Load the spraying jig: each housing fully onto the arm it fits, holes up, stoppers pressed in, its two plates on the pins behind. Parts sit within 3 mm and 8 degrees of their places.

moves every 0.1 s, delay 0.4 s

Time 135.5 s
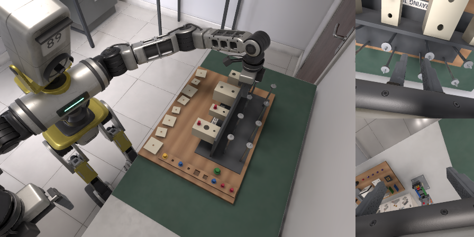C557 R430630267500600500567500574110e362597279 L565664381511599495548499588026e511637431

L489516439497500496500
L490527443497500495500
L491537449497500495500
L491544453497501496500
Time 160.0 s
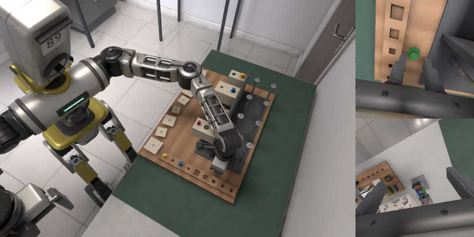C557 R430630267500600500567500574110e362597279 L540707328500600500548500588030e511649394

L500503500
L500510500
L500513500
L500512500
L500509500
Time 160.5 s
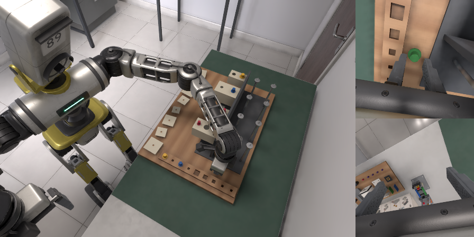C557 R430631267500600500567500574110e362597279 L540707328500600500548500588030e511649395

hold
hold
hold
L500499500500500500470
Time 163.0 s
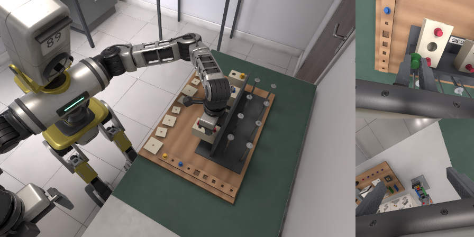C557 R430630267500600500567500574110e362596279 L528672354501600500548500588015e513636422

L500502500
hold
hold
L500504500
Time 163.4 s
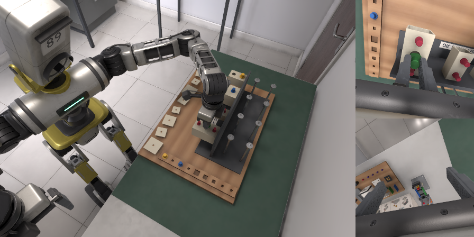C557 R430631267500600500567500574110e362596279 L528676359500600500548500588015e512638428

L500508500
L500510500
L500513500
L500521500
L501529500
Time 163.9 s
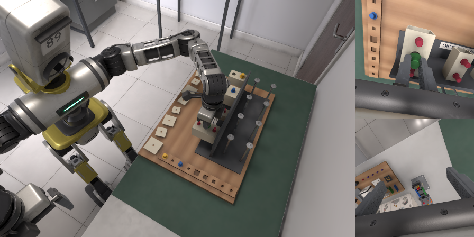C557 R430631267500600500567500574110e362596279 L528677359500600500548500588015e512639428

L501518500
L501504500
L501501499
hold
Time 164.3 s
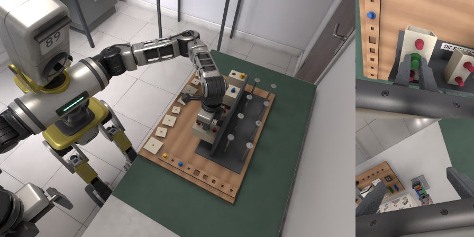C557 R430630267500600500567500574110e362596279 L528680359502600499547500588016e512640429

hold
hold
L500500500
hold
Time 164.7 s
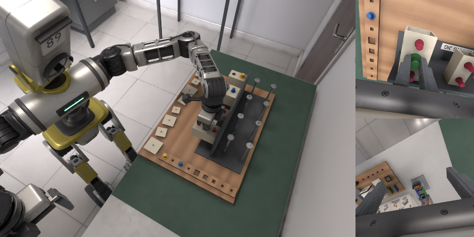C557 R430631267500600500567500574110e362597279 L528680359500600500548500588015e512640428

hold
hold
L501501500500500500513
hold
hold
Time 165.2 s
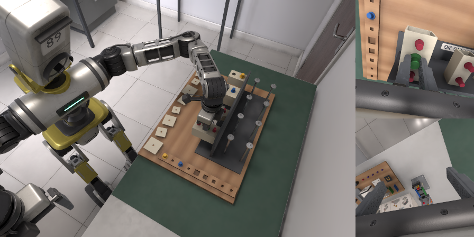C557 R430630267500600500567500574110e362596279 L528680359500600500548500588015e512640428

hold
hold
hold
L500499499
L500492500
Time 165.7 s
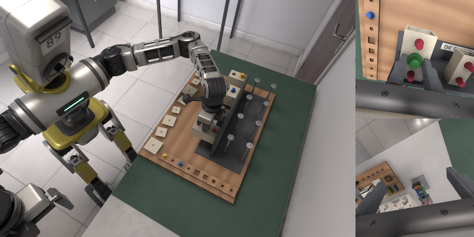C557 R430630267500600500567500574110e362596279 L528680359500600500548500588028e512640428

L499482499
L491479492
L481482481500500501500
L474498474
L472517472
L473531474
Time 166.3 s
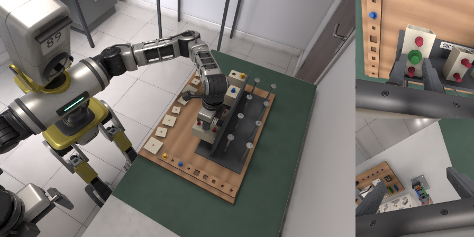C557 R430630267500600500567500574110e362596279 L527674358500600500548500588028e512638426

L476538477e502510483
L479542479
L481543480
L483540483
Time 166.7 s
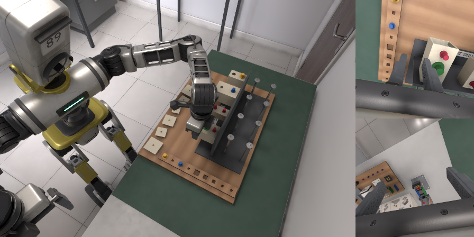C557 R430631267500600500567500574110e362596279 L515679347500600500548500588028e513639417

L485535486
L489527490
L494521495
L498512498
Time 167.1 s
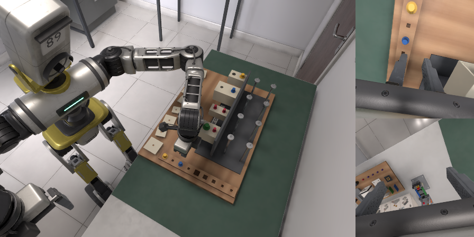C557 R430631267500600500567500574110e362596279 L507697338500600500548500588028e514645410

hold
hold
L500506500
L500512500
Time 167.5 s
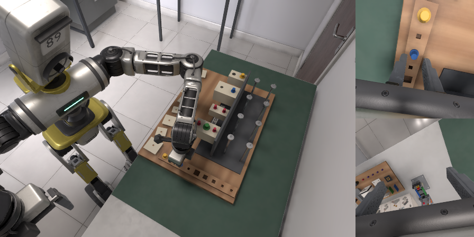C557 R430631267500600500567500574110e362596279 L504706335499600500548500588028e514650407

L499514500
L499510500e500502500
L500506500e500498499
hold
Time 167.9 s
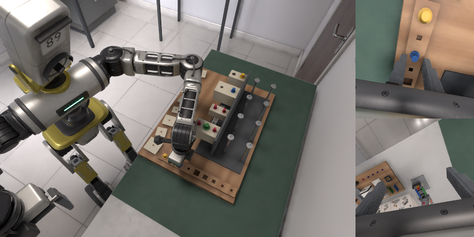C557 R430631267500600500567500574110e362596279 L504709335500600500548500588028e514651407

hold
hold
L500500500500500500472
hold
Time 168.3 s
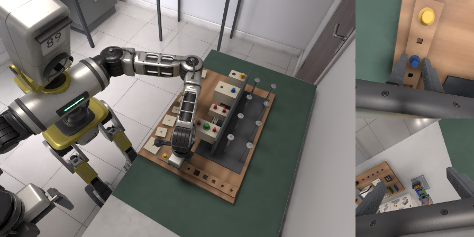C557 R430631267500600500567500574110e362596279 L503712335500600500548500588028e514651407

hold
hold
L500496500
L500488500
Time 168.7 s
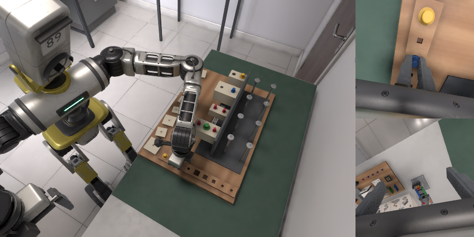C557 R430630267500600500567500574110e362596279 L503712335500600500548500588011e514651407

L503476505
L508464514
L514453522
L516446527
L517443529
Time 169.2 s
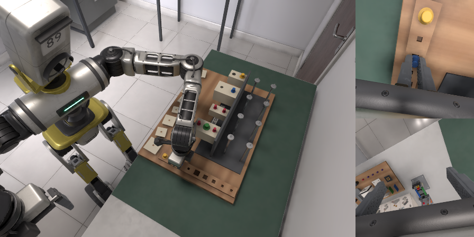C557 R430631267500600500567500574110e362596279 L504707336500600500548500588011e514649408

L518443530e496477523
L520447533
L523454539
L528467547e491489535
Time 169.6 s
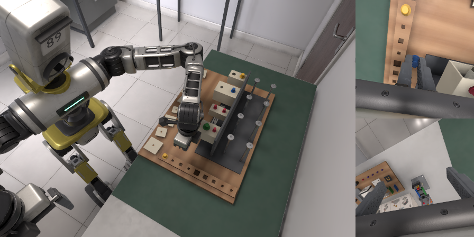C557 R430631267500600500567500574110e362596279 L510684347500600499548501588011e514641418

L532482553e489495540
L534494557e489505539
L535501558501500499500e488512538
L535506557e487512534
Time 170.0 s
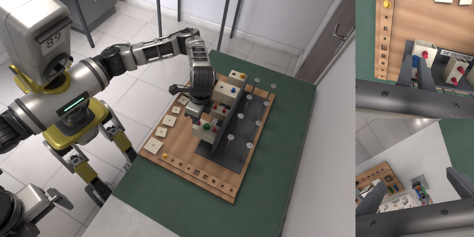C557 R430631267500600500567500574110e362597279 L520665364499600499548501588011e511634431

L534512555
L530515551
L526518543
L519519531
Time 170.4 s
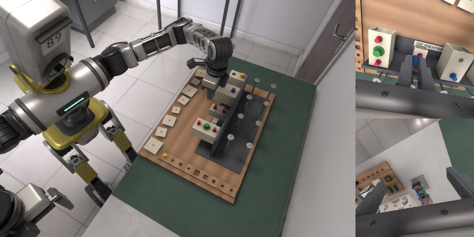C557 R430631267500600500567500574110e362597279 L535664388500600500548500588011e505638448

L512518519
L506513509
L502506503
hold
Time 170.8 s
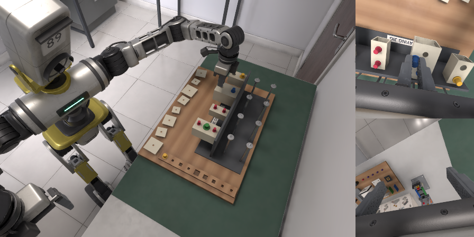C557 R430630267500600500567500574110e362597279 L546671407500600500548500588011e501643456

hold
hold
hold
L500503500
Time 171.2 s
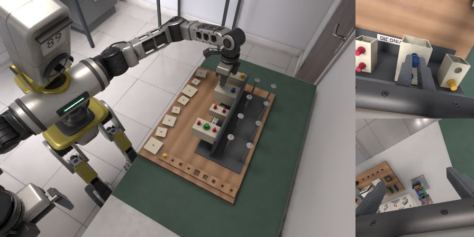C557 R430631267500600500567500574110e362597279 L548675409500600500548500588011e500644458

L500507500499501499500
L500511500
L500513500500500500500
L500521500
L501529500
L501518500
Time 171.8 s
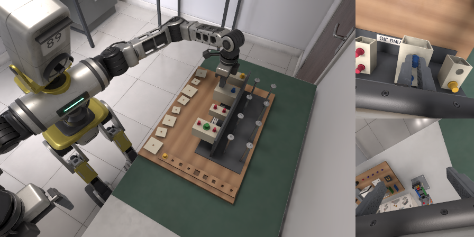C557 R430630267500600500567500574110e362597279 L548678409501600499549500587011e499645459

L501503500
L501500500
hold
hold
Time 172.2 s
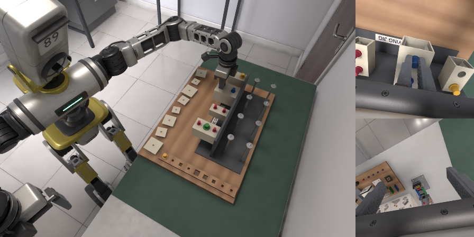C557 R429630267501600500567500574110e362597279 L548679409503600499548499588011e499645459

hold
L501500499500500500517
hold
hold
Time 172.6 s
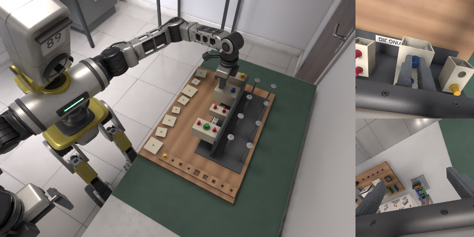C557 R430630267500600500567500574110e362597279 L548679409501600500548500588011e499645459

hold
hold
hold
L500498500
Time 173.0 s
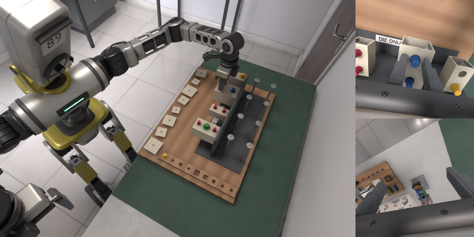C557 R430630267500600500567500574110e362597279 L548679409501600500548500588028e500645458

L500490500
L498481500
L490473500
L481470501e497494503
L471471493e495489504
L460477477e498486500
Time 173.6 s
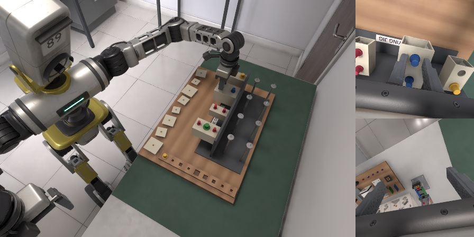C557 R430630267500600500567500574110e362597279 L548676409501600500548500588028e500644458

L454486463e502486494
L453497454e507487487
L456508451e510488482
L459519450e511488478
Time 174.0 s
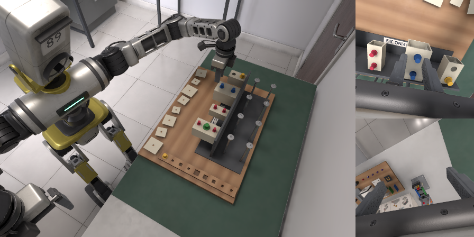C557 R430630267500600500567500574110e362597279 L538664407501600499548500588028e499640459

L462529451
L466537453
L468542455
L469544456
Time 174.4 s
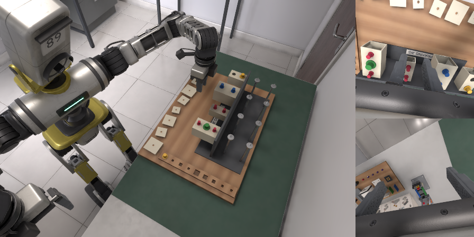C557 R430630267500600500567500574110e362597279 L519664388502600500548499588028e503634451

L470544456499500501500e513498456
L470544456e512501452
L472541458e509504450
L476538464e506507455
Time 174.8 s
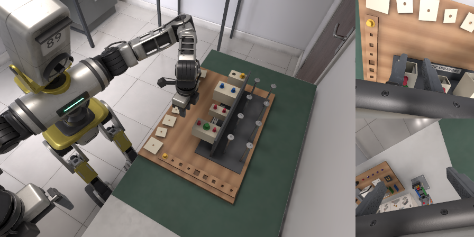C557 R430630267500600500567500574110e362597279 L504679368501600501548499588028e509632437

L481532473499500501500
L488525482
L493517490
L497508496
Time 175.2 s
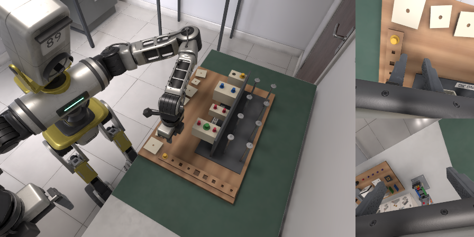C557 R430631267500600500567500574110e362596279 L492697351501600501548499588028e512633417

hold
hold
L500507500
L500513500
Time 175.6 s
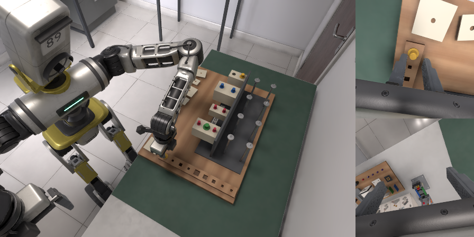C557 R430631267500600500567500574110e362596279 L488706344500600500548500588028e513636410

L501514500
L500511500
L500506499
hold
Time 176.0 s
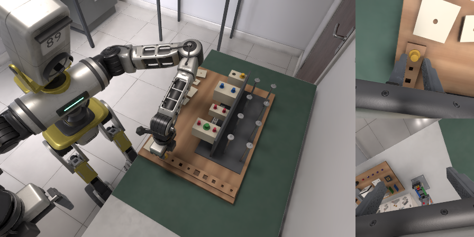C557 R430631267500600500567500574110e362596279 L488708344500600500548500588028e513637410

L500500500
hold
L500500501500500500472
hold
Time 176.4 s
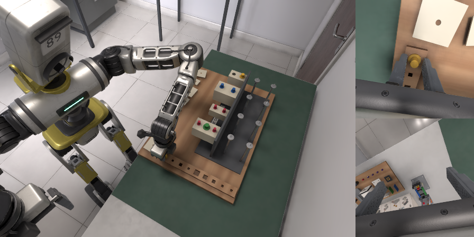C557 R430631267500600500567500574110e362596279 L488712344500600500548500588028e513639409

L500500500
hold
L500499500
L500492500
L502484502
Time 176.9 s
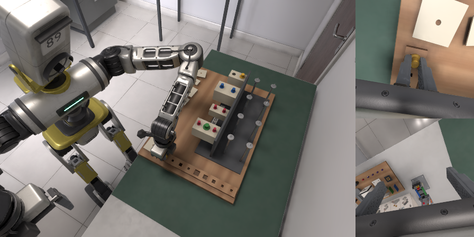C557 R430631267500600500567500574110e362596279 L488712344500600500548500588013e513639409

L511478514
L521474529
L527470540e494490551
L530467544
L532465545
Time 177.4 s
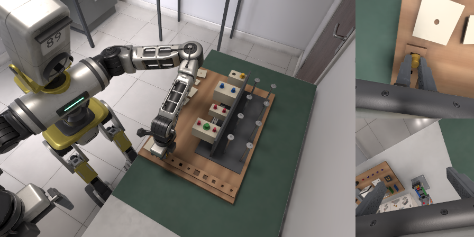C557 R430631267500600500567500574110e362596279 L488707345500600500548500588013e513637413

L532465546
L532465546
L533465546
L533465545
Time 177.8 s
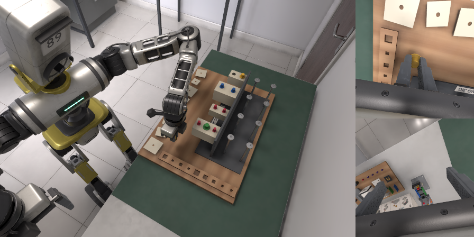C557 R430631267500600500567500574110e362597279 L500694362500600499548501588013e509635437

L533466546
L535470547
L537475547
L536483544
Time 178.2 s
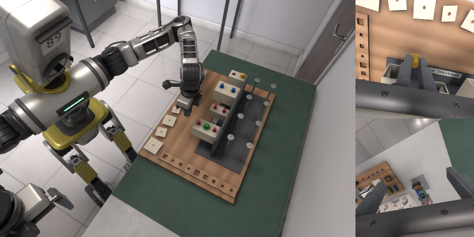C557 R430631267500600500567500574110e362597279 L514679382500600499548501588013e502638453

L534490541
Re499500500 L536495541e494498507
L540498544e495495505
L545500548e497495502
